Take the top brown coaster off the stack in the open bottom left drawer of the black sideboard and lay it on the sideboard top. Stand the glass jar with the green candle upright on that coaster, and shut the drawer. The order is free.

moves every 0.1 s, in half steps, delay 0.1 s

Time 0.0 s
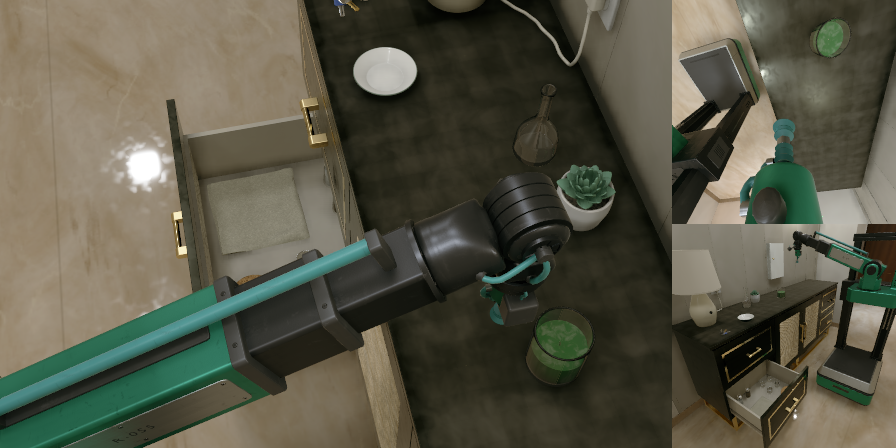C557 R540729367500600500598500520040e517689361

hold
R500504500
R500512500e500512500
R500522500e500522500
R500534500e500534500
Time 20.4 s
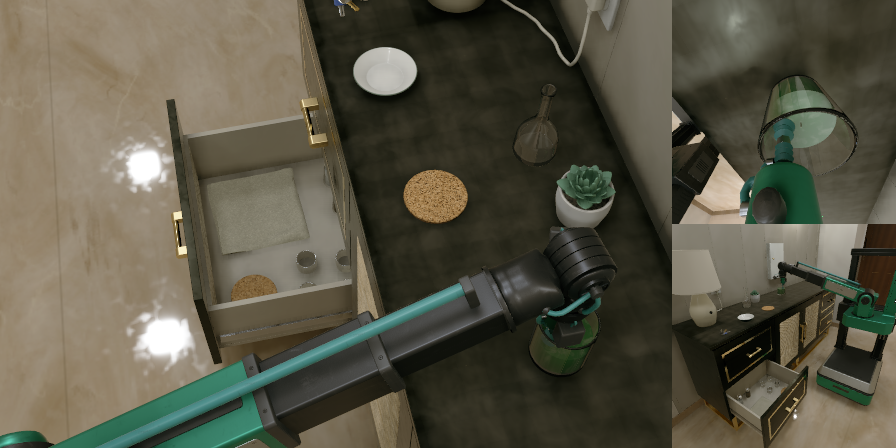C557 R564783387500600500598500520000e542742379

R467496557
R460496574
R457496582
R454496587
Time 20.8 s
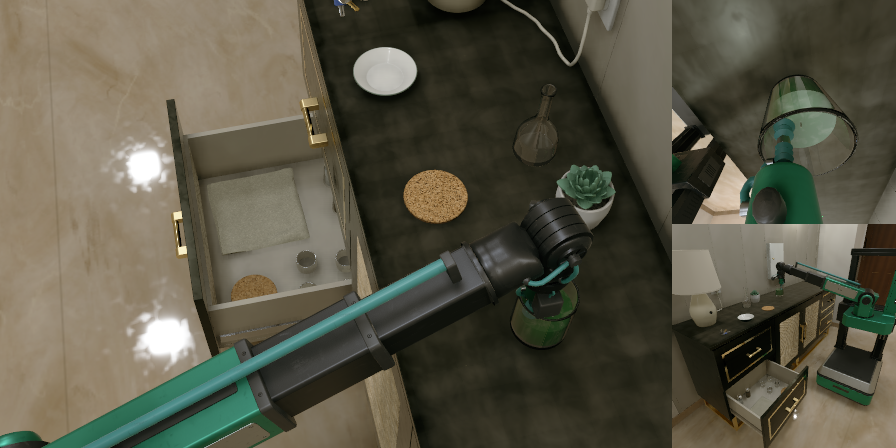C557 R557783401500600500598500520000e534741393

R454496584
R455496583
R455496586
R452494588
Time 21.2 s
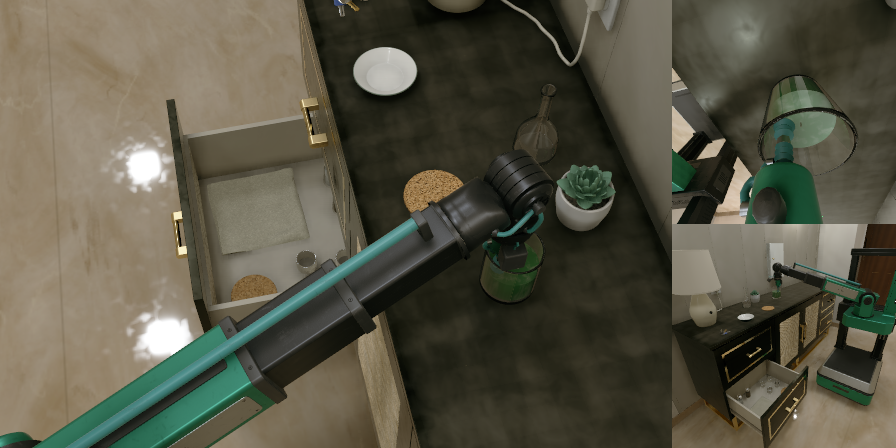C557 R549783416500600499598500520000e528741404

R454494587
R455496586
R455496586
R454496584
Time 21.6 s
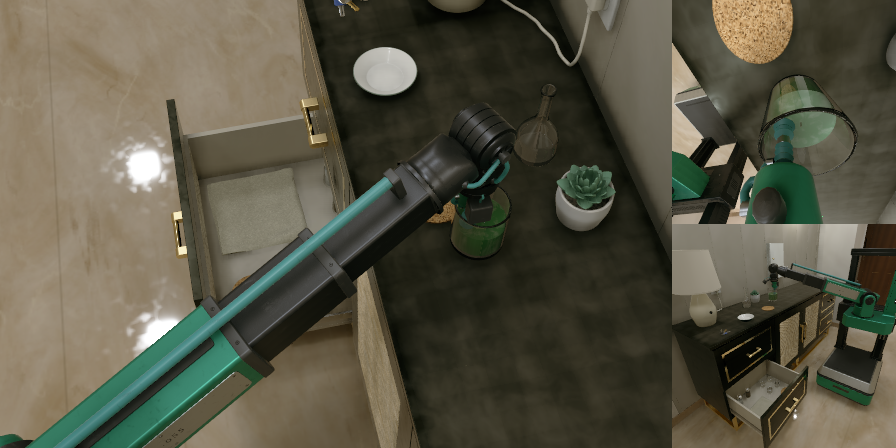C557 R539782434500600500598500520000e520741420

R454498584
R459508578
R467518563
R479528539
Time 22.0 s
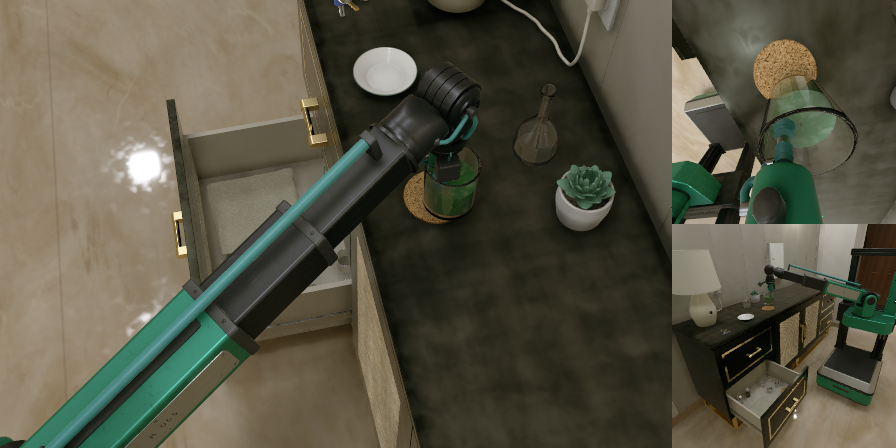C557 R530783452500600500598500520000e512741435

R490530519
R497528505
R498518501
R499508498
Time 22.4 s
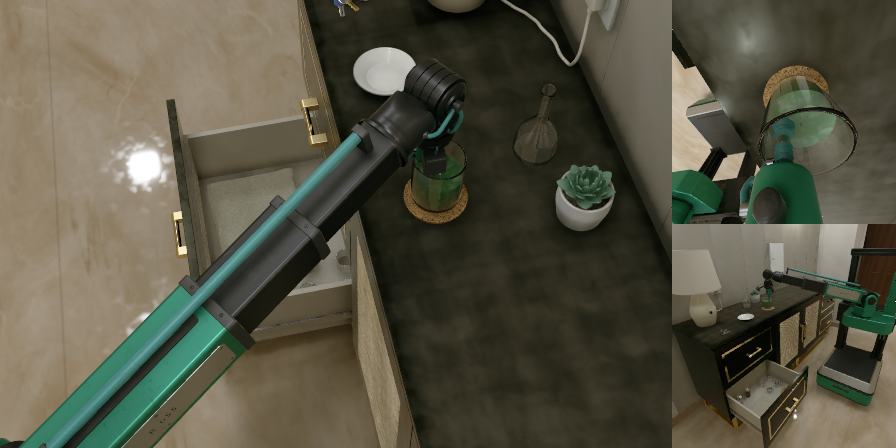C557 R527789457500600500598500520000e510747440

hold
R502504499
hold
R502506499500500500530
hold
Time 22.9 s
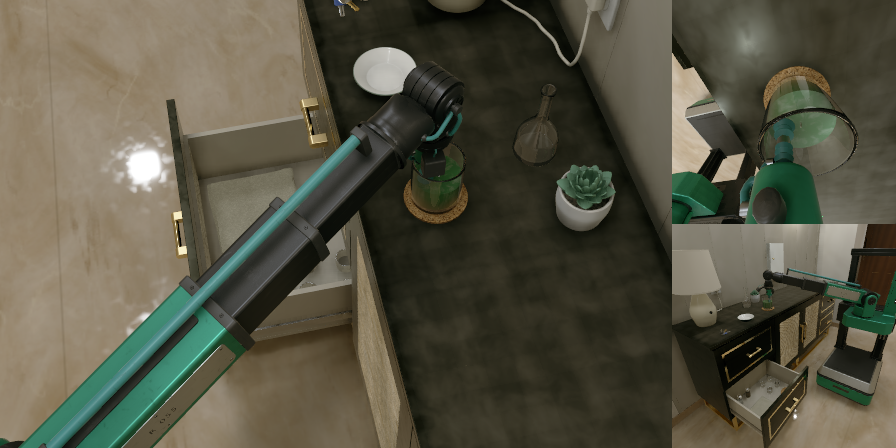C557 R526790457500600500598500520000e509747440

hold
R500506500
hold
hold
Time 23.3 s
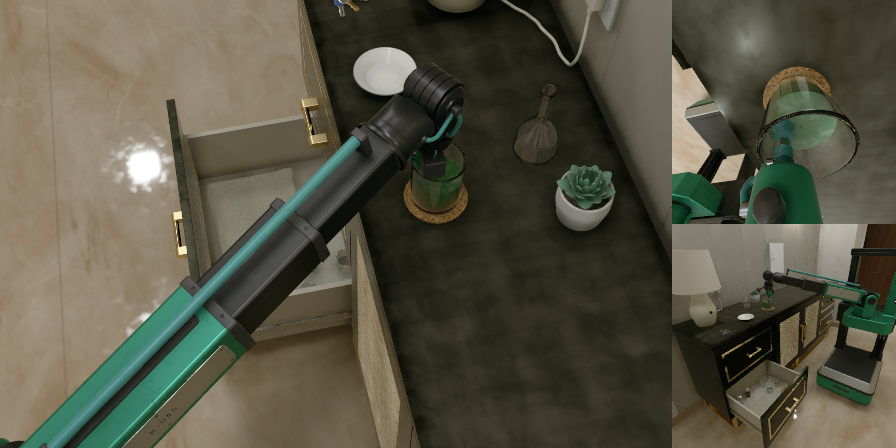C557 R526791457500600500598500520040e509748440

hold
R500498500
R500492500
R500478500
R500462500
R500438500
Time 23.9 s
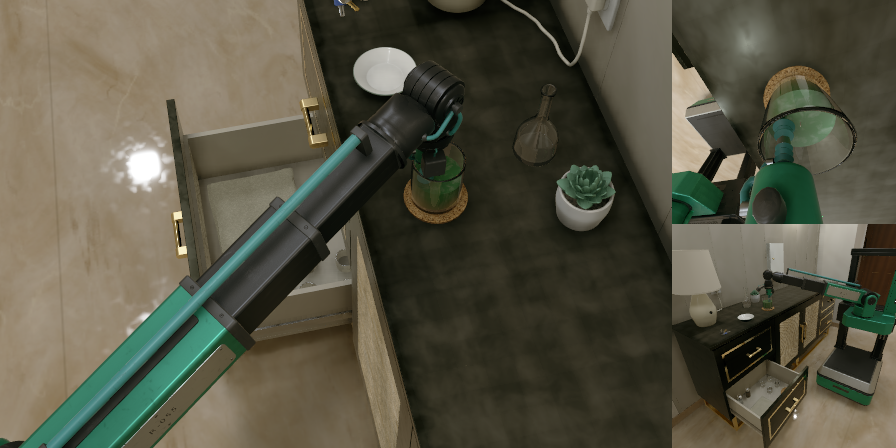C557 R526789457500600500598500520040e509746440

R496426501
R468436512
R434464522
R411502529
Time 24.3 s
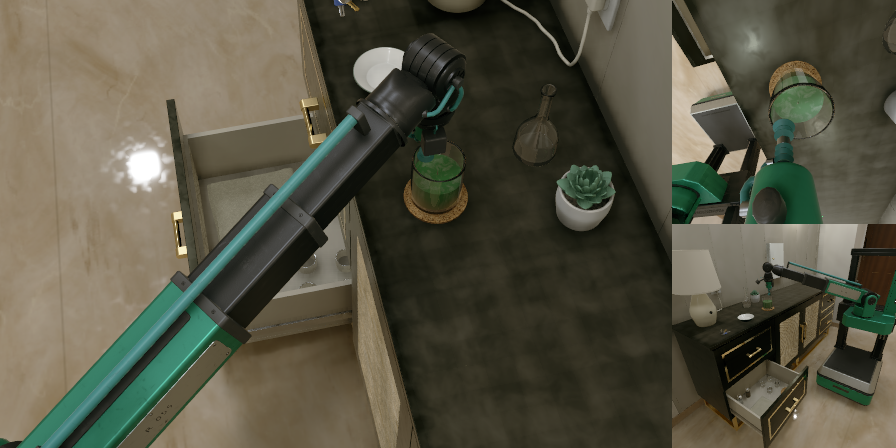C557 R522775459500600500598500520040e504734442

R406532528500500497500
R405552531502500490500
R404558529503500482500
R411562529505500475500
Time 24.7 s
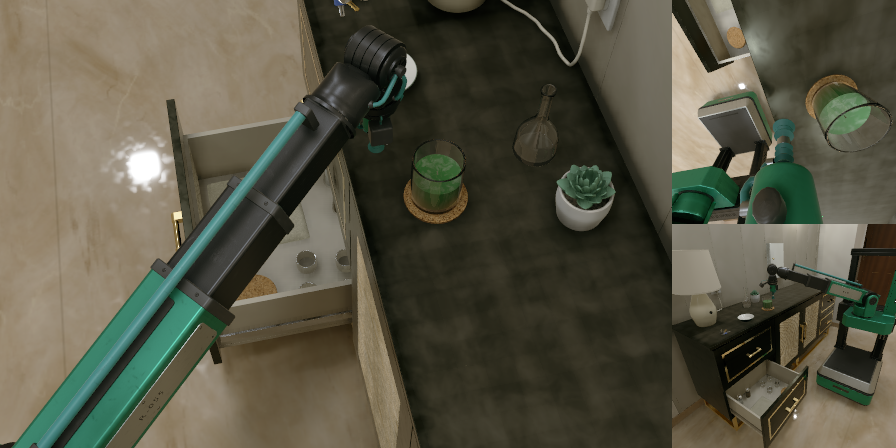C557 R505780464503600500598497520040e489739445

R411566529508500469500
R414568529508500467500
R417568526508500467500
R417570526507498465500
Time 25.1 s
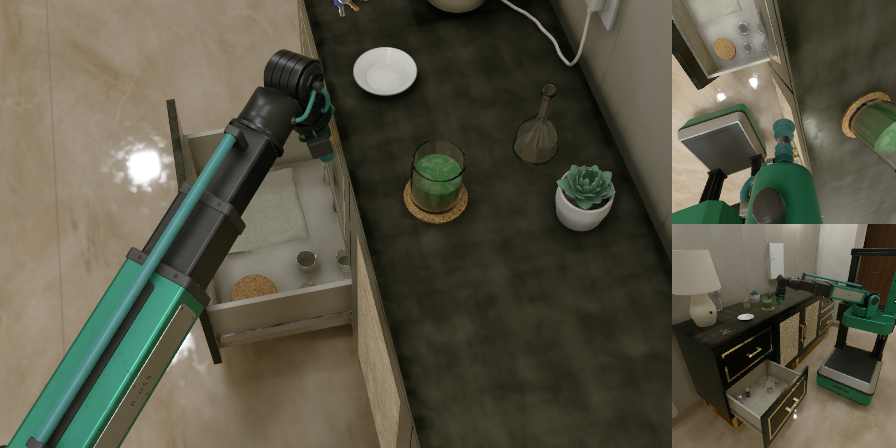C557 R487794470524597505595476519040e464752446

R417572526507498465500
R417574526508500467500
R420574526508500467500
R420574526507500465500
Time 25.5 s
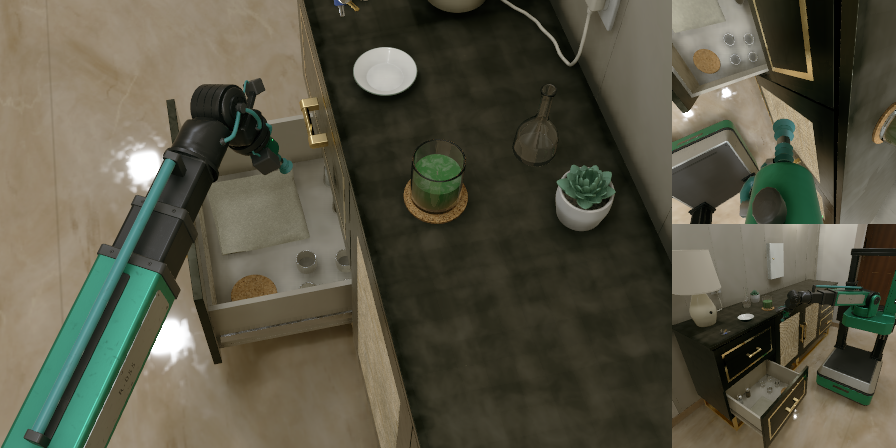C557 R468810476549586510585450518040e434773447

R418578528507500465500
R421576525507500468500
R420578524507500468500
R423576524508500467500
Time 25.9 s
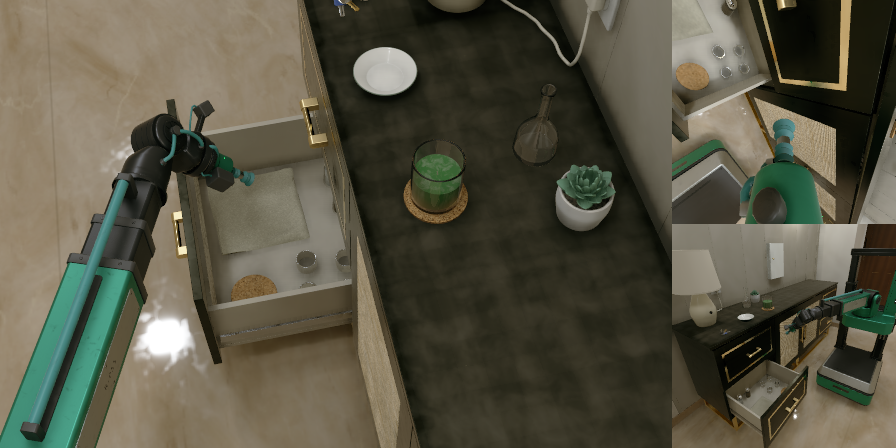C557 R451826481569571514569429515040e412793450

R423576527507500465500
R424578525505500466500
R424578525507500468500
R423580524508500467500
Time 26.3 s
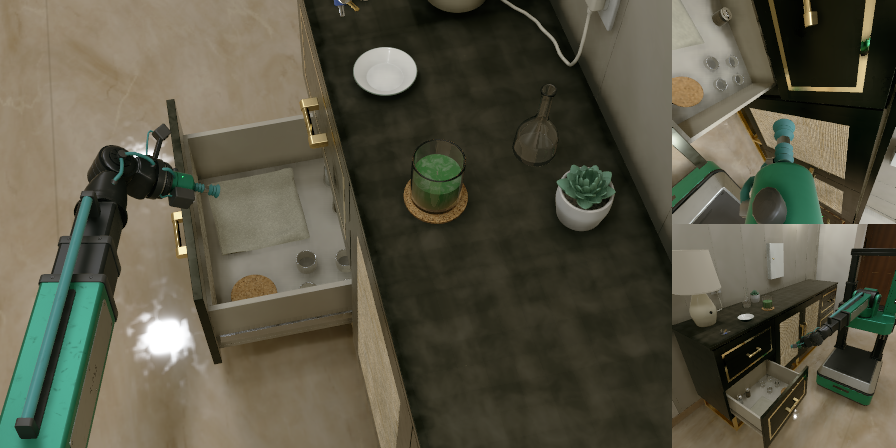C557 R437840486583553517552415511040e398810453

R424580525507500465500
R426582527507500465500
R430582526507500468500
R430584526507500468500
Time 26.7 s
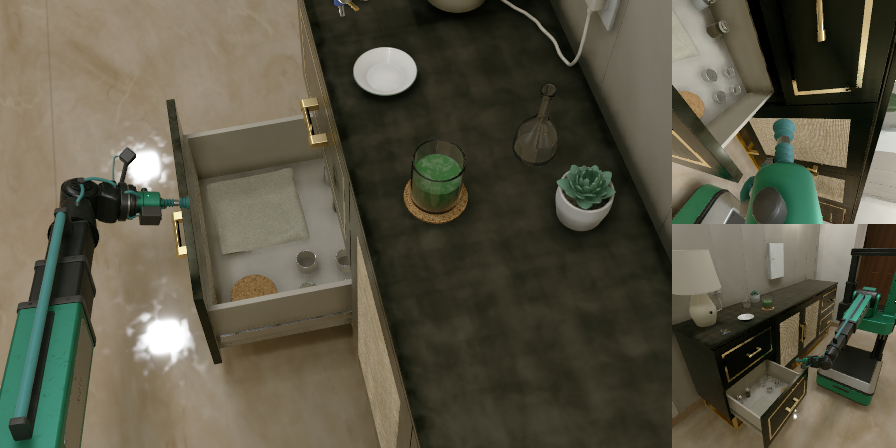C557 R421857491593530520530405506040e380834458

R433584526505500469500
R437590528505500472500
R443594528505500478500
R454596529504500486500
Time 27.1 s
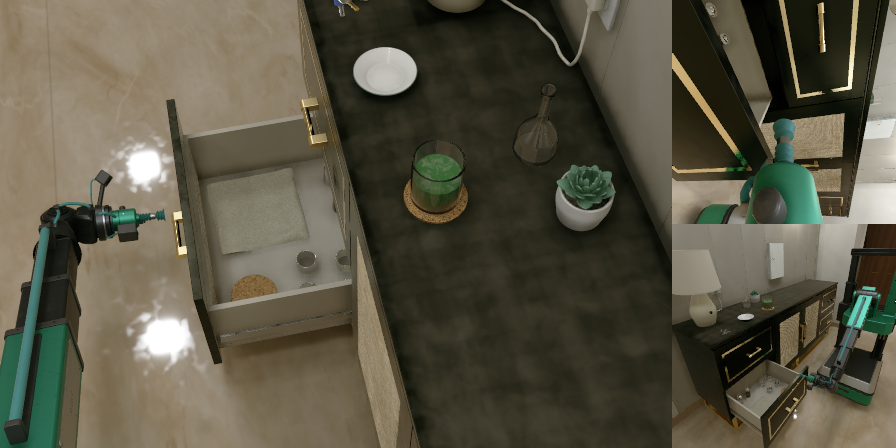C557 R406877497598506521506400501040e363866467

R465598530502500493500
R487598527500500497500
R508590525
R524568519
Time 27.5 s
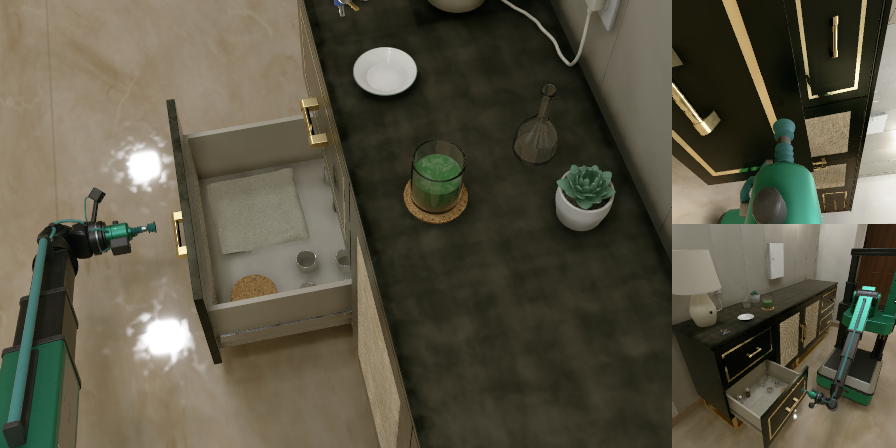C557 R400895502598500521500400500040e358882472

R528544511
R520518504
R508506501
hold
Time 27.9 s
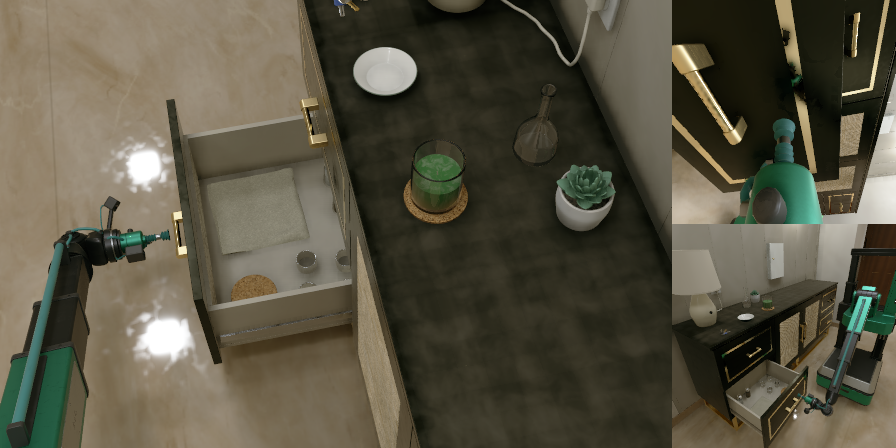C557 R404906505598500521500400500040e362891475

hold
R517500504
R533500508
R543500510
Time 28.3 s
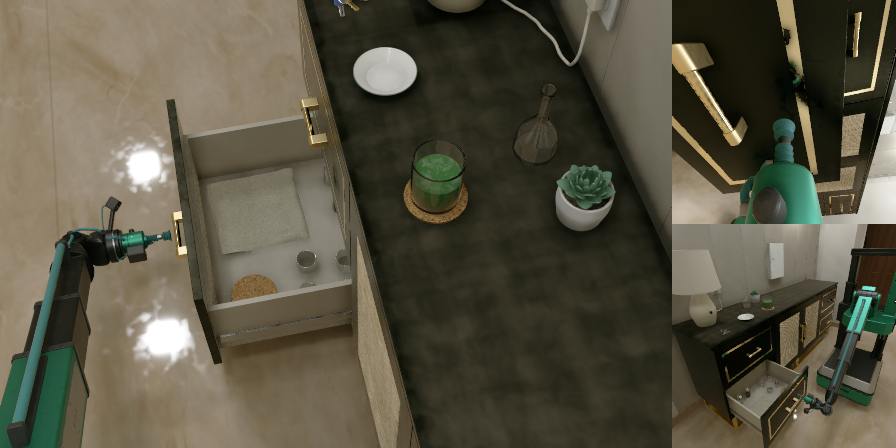C557 R405906505598500521500400500040e363891475

R539498509
R538500507
R535500507
R535500507
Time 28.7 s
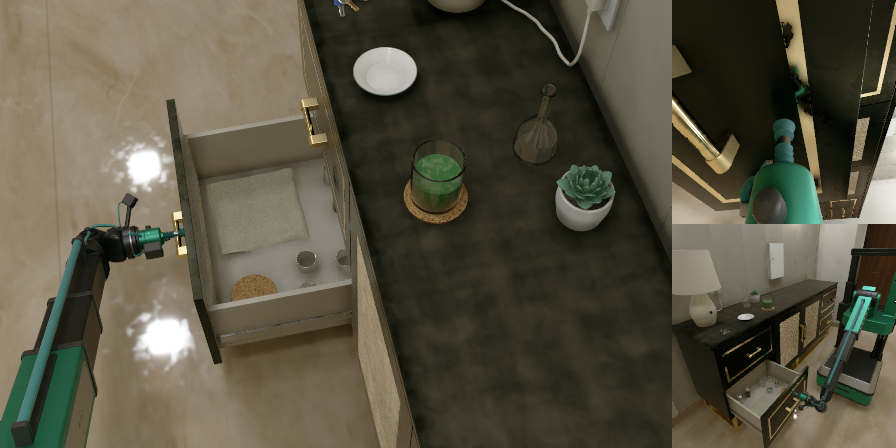C557 R414906507598500521500400500040e371891477

R542500509
R557500512
R570500514
R580500516
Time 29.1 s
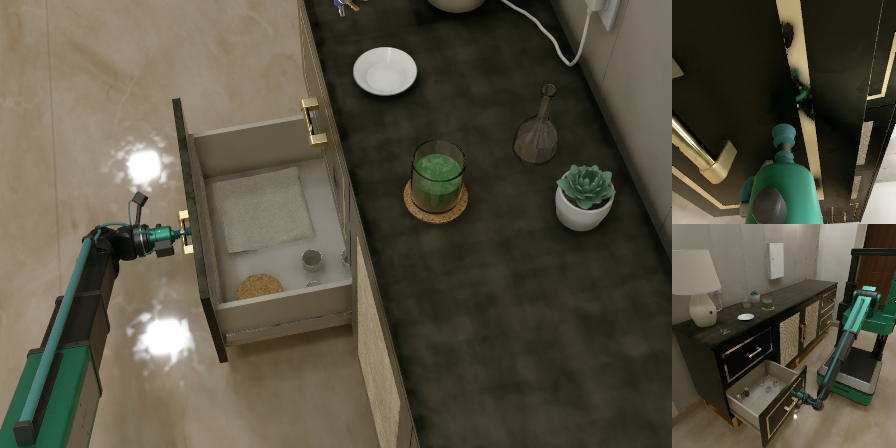C557 R421906509598500521500400500040e379891479

R584500518
R589500518
R593500520
R599500520
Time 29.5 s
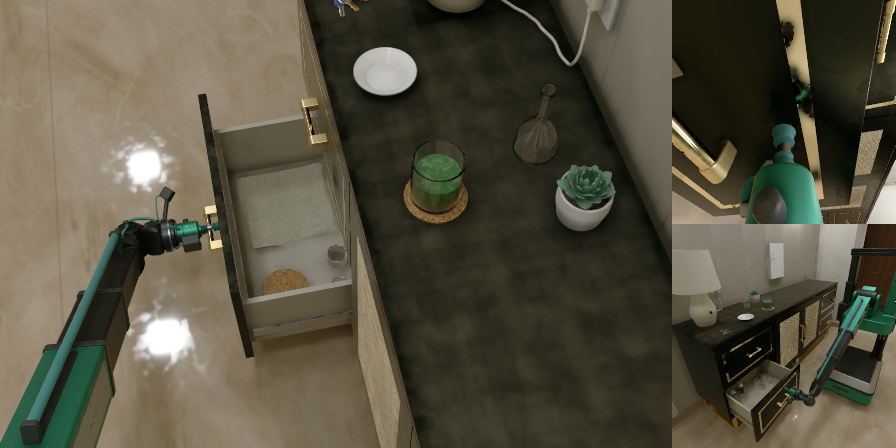C557 R436906512598500521500400500040e392891482

R599500520
R600500522
R600500522
R603500522
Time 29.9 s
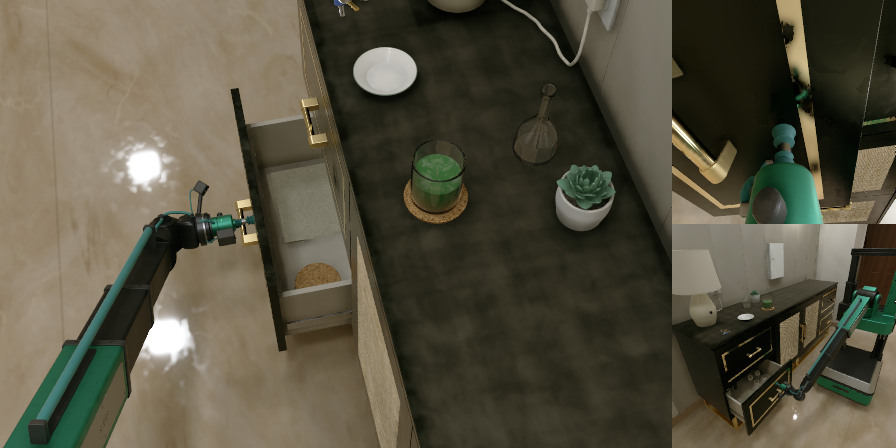C557 R452906515598500521500400500040e404891484

R600500522
R596500520
R588500520
R578500517
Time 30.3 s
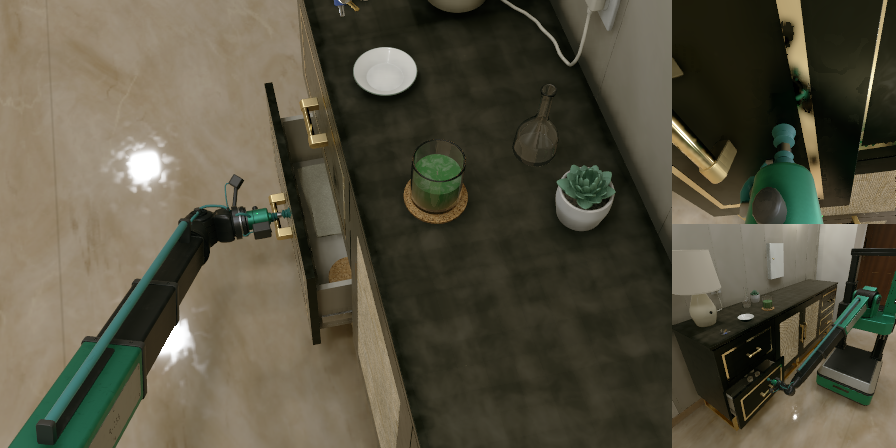C557 R470906519598500521500400500040e420892488

R571500515
R563500515
R556500513
R547500512
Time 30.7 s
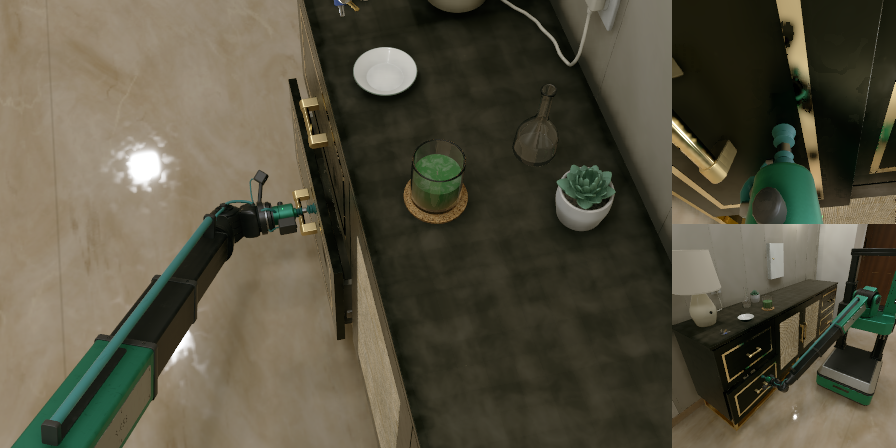C557 R483906521598500521500400500040e433892491

R540500510
R535500510
R531500508
R524500506
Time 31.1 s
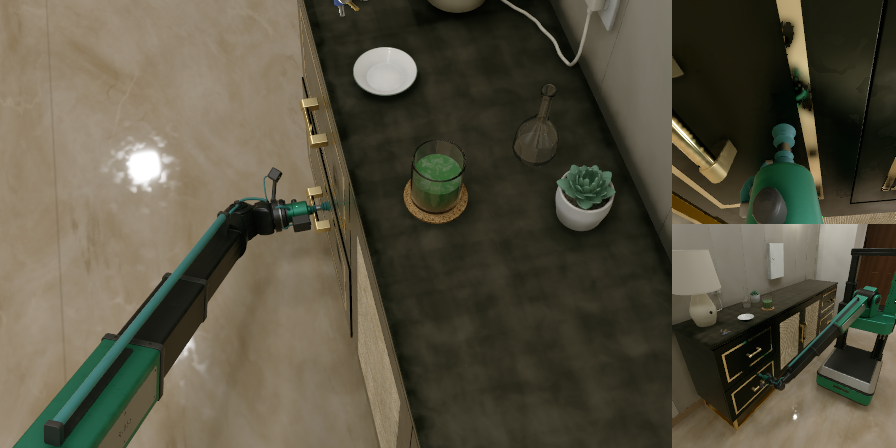C557 R488906523598500521500400500040e437892492

hold
R519500507
hold
R518500506
R504500502
R486500499
